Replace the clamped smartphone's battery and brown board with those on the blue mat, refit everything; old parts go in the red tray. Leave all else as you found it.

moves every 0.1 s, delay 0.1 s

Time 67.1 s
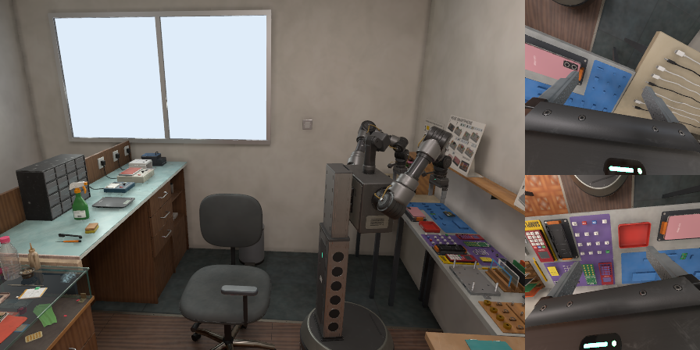C517 R742665699501600500493501600110e704570647 L732681807500600500493500600110e675588822

hold
L501500496
L502500490
L504500482
L505501474
L507501466e518506494
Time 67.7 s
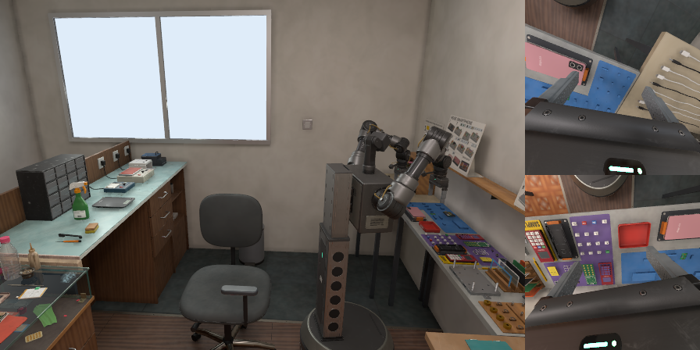C517 R742665699501600499493501600110e704570647 L734681801500600500493500600110e678587819

L509501459e523512496
L510502456e526511492
L510502455e527507486
L508501459e525506485
L507500466e521507488
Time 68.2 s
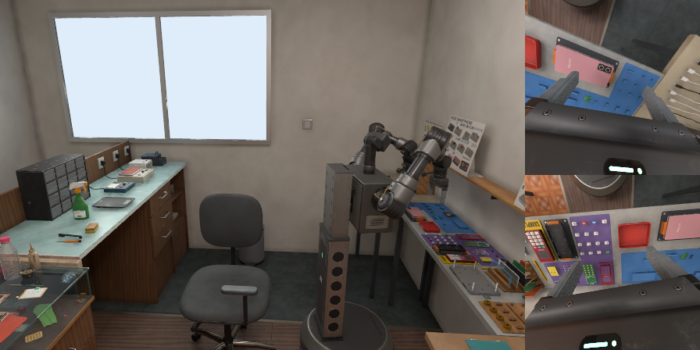C517 R742665699501600499493501600110e704570647 L738682781500600500493500600110e689591816

L505501475e516505491
L503501483e511503493
L502500491e505500495
hold
L500499499
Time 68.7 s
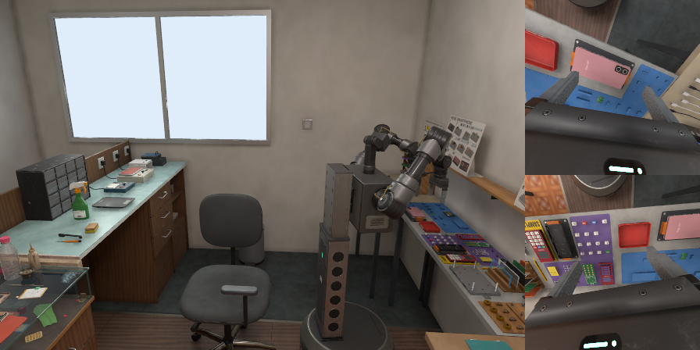C517 R742665699501600499493501600110e704570647 L740682771500600500493500600110e696593811

hold
hold
B500500497
B500500490
B500500481
R500500498 B500500470
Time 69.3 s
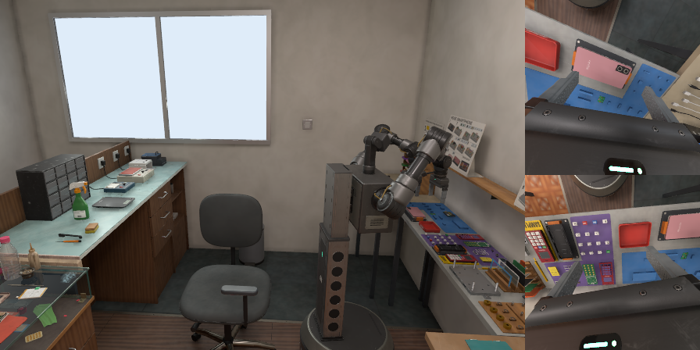C517 R742665697501600499494501600110e703570645 L742682769500600500495500600110e700593809

L501500498 B500500461
B500500452
B500500444
L500500499 B500500437
B500500432
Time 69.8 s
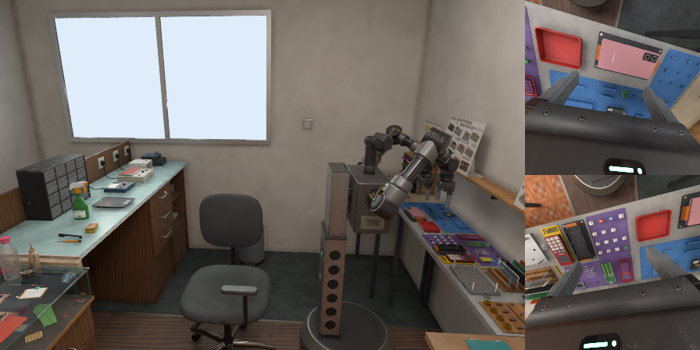C517 R742665677501600499511501599110e694570632 L754682749500600500511500599110e721593793

R499500498 B500500426
B500500421
B500500418
B500500418
L499499499 B500500417
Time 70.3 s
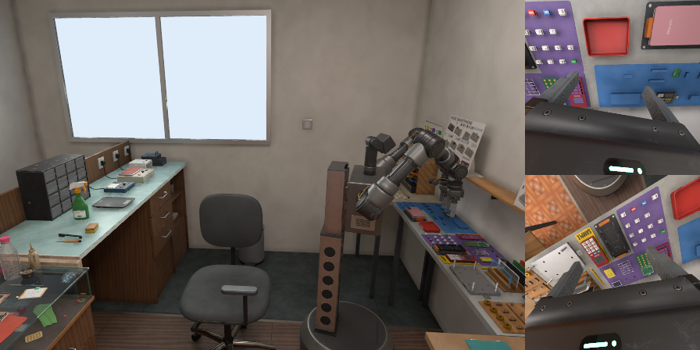C517 R736665649500600499536501593110e679570618 L765682715500600500536500593110e742593770

B500500417
B500500418
B500500422
B500500426
R500499501 L500500501 B500500431
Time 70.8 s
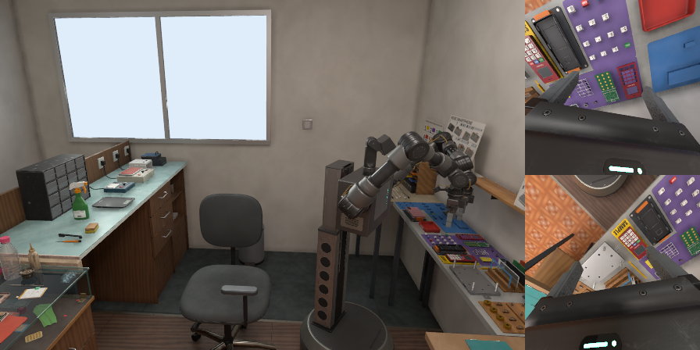C517 R717665616500600499564500577110e652570605 L766682669500600500564500577110e763592725

B500500438
B500500446
L500500501 B500500454
R501500501 B500500462
B500500472
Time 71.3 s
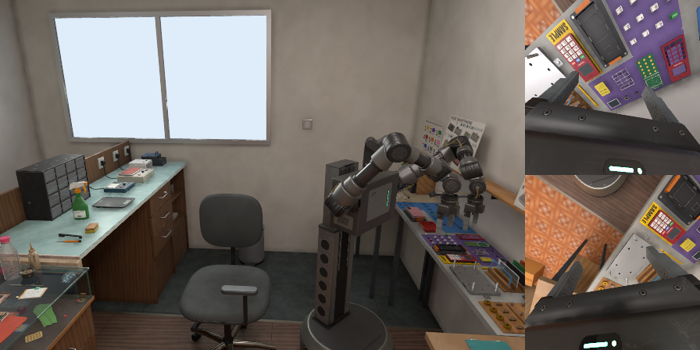C517 R701665600500600499578500562110e636570602 L760682642500600500578500562110e768593698

B500500482
L501500502 B500500491
R501500501 B493500498
B479500501
B464500501
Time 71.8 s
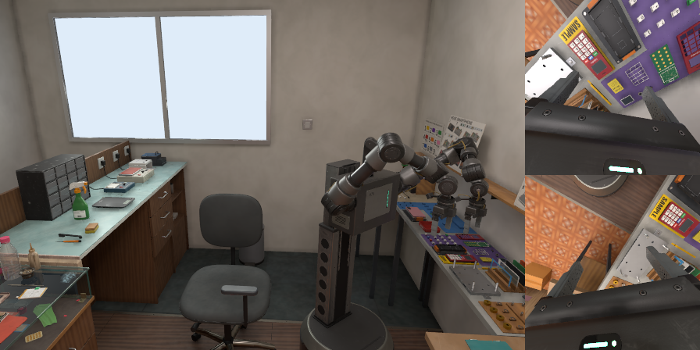C517 R697666597500600499581500559110e632570602 L757682636500600500581500558110e768593695

B453500501
B448500501
B450500501
B461500501
B477500501
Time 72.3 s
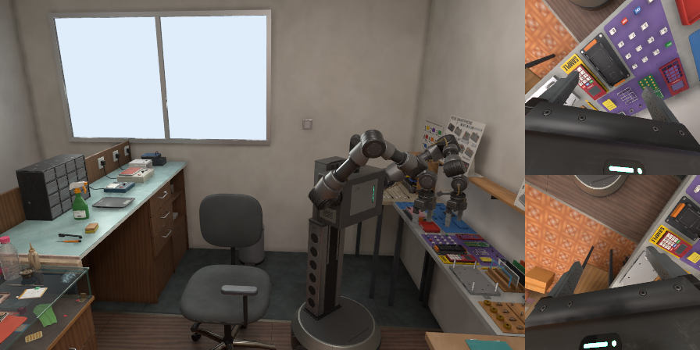C517 R681665619500600499581501559110e617570624 L742682658500600500581500559110e752593717

B492500502
B500500508
B501500519
L500500501 B500500531
R499498505 B500500542
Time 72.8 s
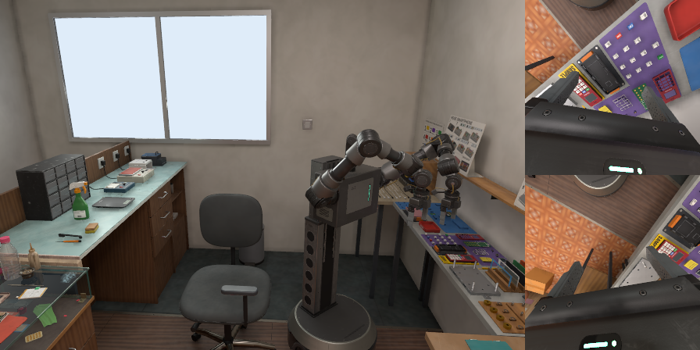C517 R682666622500600499579500561110e618570626 L742683663500600500580500561110e751593722

R500498504 L500499504 B500500551
R501500501 B500500559
L501500500 B500500566
B500500572
R500499502 B500500576
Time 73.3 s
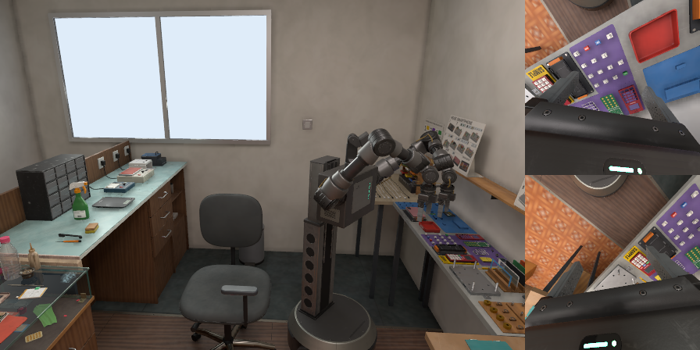C517 R698665638500600499566500575110e634570629 L749682690500600500566500575110e746593750

B500500581
B500500583
B500500582
B500500580
B500500578
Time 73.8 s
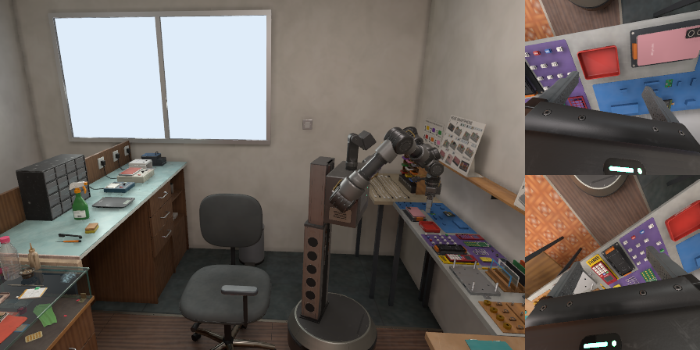C517 R717665670500600499539501592110e662570643 L748682735500600500539500592110e725593794

B500500573
B500500568
B500500560
B500500552
R500500498 B500500543
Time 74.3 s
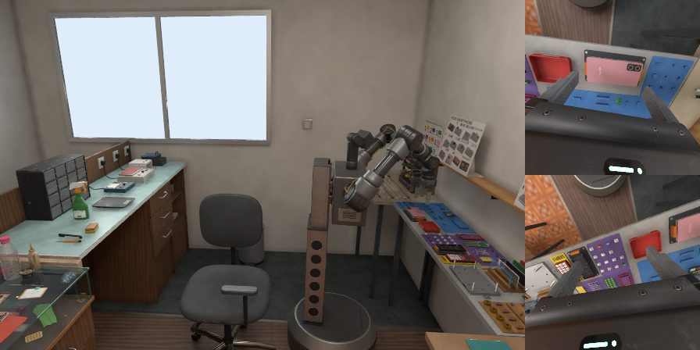C517 R724665698501600499515501599110e677570657 L738682769500600500515500599110e702593819

L500500499 B500500532
B500500522
L501500498 B500500511
R500500498
hold
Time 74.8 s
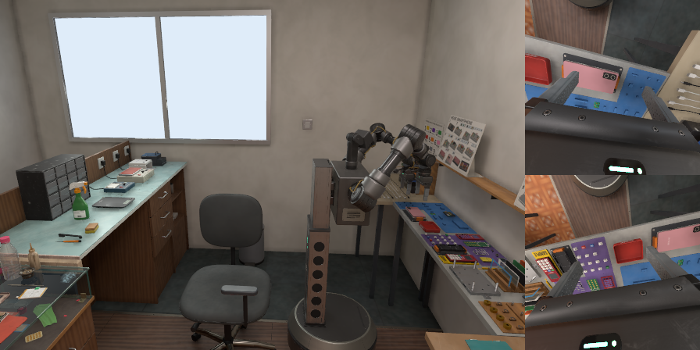C517 R725665708501600499506501600110e680570661 L733682780500600500506500600110e695593825

hold
hold
hold
hold
L500499501
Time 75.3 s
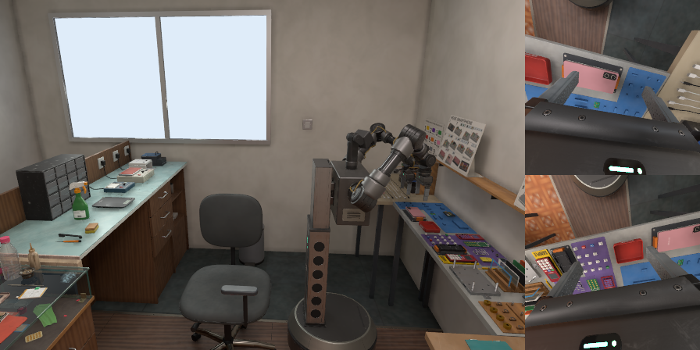C517 R725665708501600499506501600110e680570661 L733682780500600500506500600110e695593825

L501497503500499499500
L502495506499499498500
L502492510498498498500
L503490514498498498500
L503487517497497497500e483495514
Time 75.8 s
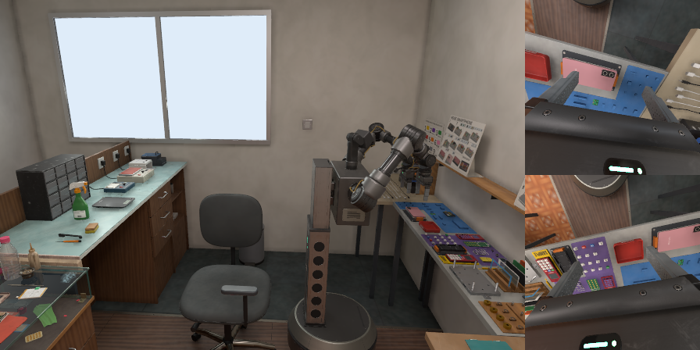C517 R725665707501600499506501600110e680570661 L734680783502600498504502600110e691592829

L503486519497497496500e479495517
L503484521496496495500e476496519
L502483524496496494500e474499522
L502483527495496494500e471501524
L500483530495496494500e469503525
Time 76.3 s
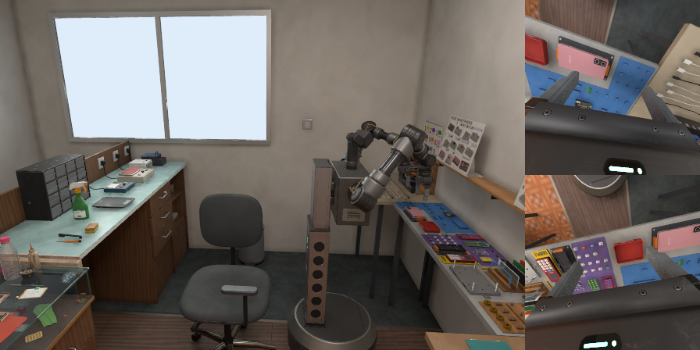C517 R725665707501600500506500600110e680570661 L735672794511599492499508600110e678591839

L499484532494495494500e467506525
L498485532494495494500e466509526
L497487532493495494500e466512526
L495489532492496493500e465516526
L494493532492496493500e465521525
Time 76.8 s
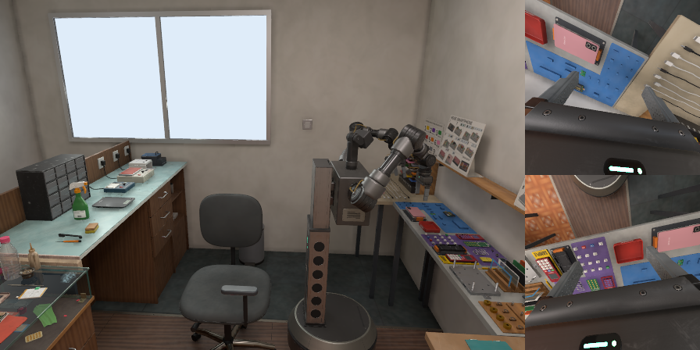C517 R725665707501600500506500600110e680570661 L734664810523595481492521597110e660597853

L494497529491497493500e468526524
L494499526490498493500e470530523
L495502521489499493500e474535522
L497506516489500493500e479539519
L500509510488502493500e484543517
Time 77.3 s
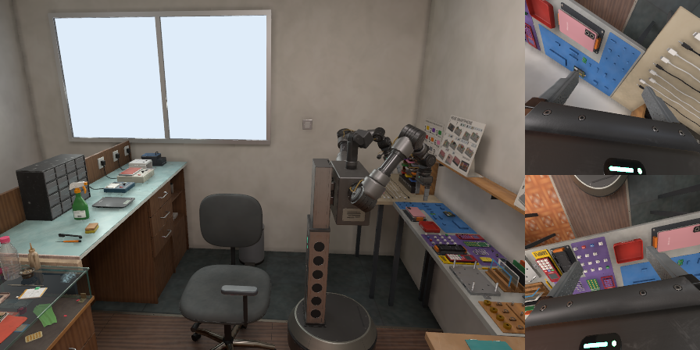C517 R725665707501600499506500600110e680570661 L731663823535588467492538592110e647609863

L502511503488504492500e489546514
L505513496488506492500e496547511
L508514489488507492500e502547508
L511514484489508492500e510545504
L514515479491510493500
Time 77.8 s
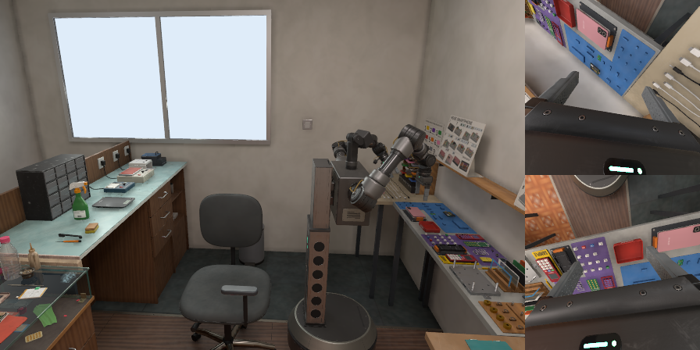C517 R725665708501600499506501600110e680570661 L733669824543573446506557582110e643633870

L515516475492511494500e522538497
L515518472494511495500e524530495
L515518471496511496500e527523493
L515518469498512497500e532520490
L515518468500513497500e534515488
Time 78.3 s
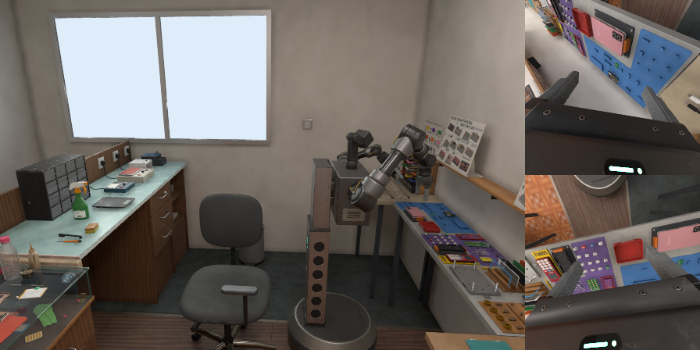C517 R725665708501600499506501600110e680570661 L742679809536560428529566569110e658654867

L514516467502514497500e537508487
L513513466504515496500e536503485
L512510467506515496500e536498483
L510508468507514496500e535491484
L511506471508514496500e534486482
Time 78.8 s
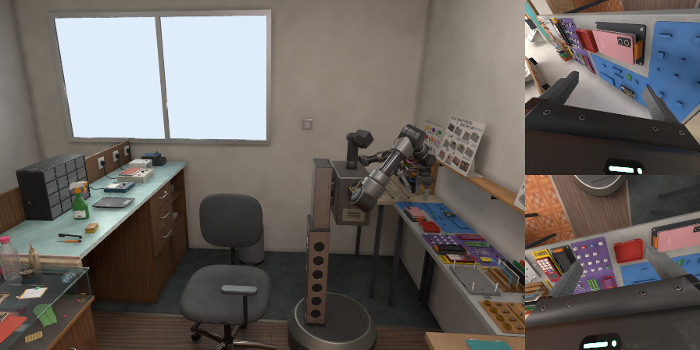C517 R725665707501600499506501600110e680570661 L749686792520562425550559563110e677655859

L510504474509514495500e533483482
L509501478510514495500e531480481
L509499481511513495500e529476481
L509497486511512495500e524473480
L508496490512511495500e521471482
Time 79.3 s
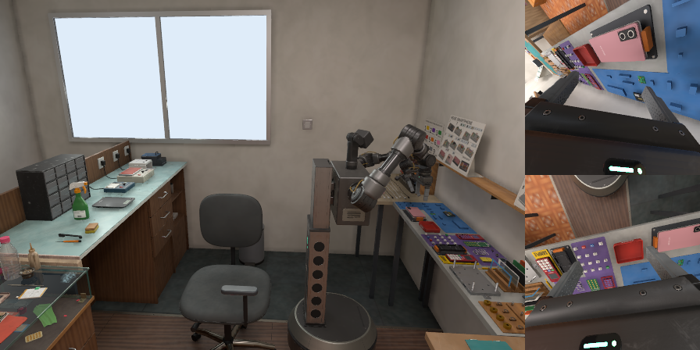C517 R725665707501600499506501600110e680570661 L754687780508574433570544556110e693644849

L508494494513510495500e518471483
L509492498513509494500e515468482
L508491502513509495500e512468483
L508490505512508495500e509469484
L508489506512506495500e506472486
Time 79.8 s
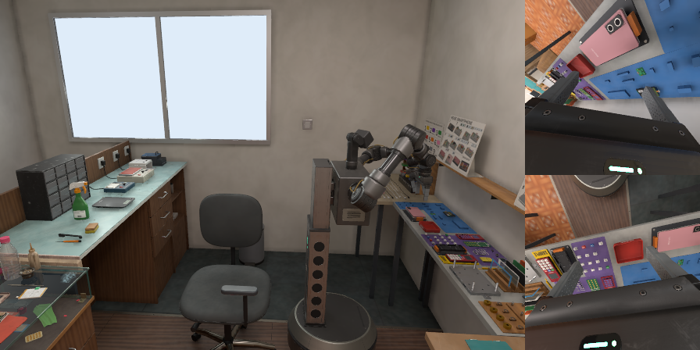C517 R725665707501600499506501600110e680570661 L758684779505586450583525550110e700628840

L507488508512505495500e504472486
L506487510511504496500e502473487
L506486511510504496500e501475488
L506487510509503497500e500479490
L505489509508502497500e500482491
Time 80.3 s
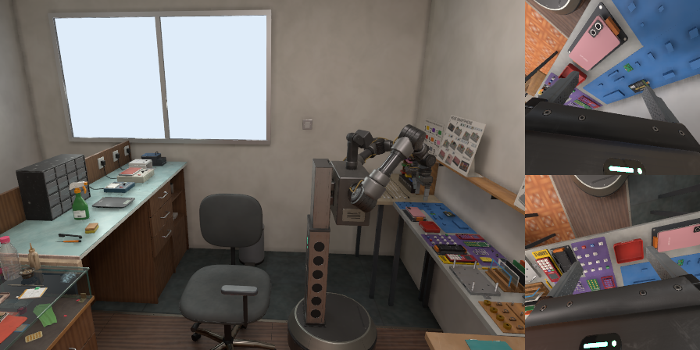C517 R725665707501600499506501600110e680570661 L762677784508594466588509546110e701615834

L504490509507502497500e498484493
L503491508506502498500e498486494
L502492506504501499500e499490495
L501495504503500499500e499493497
L501498502
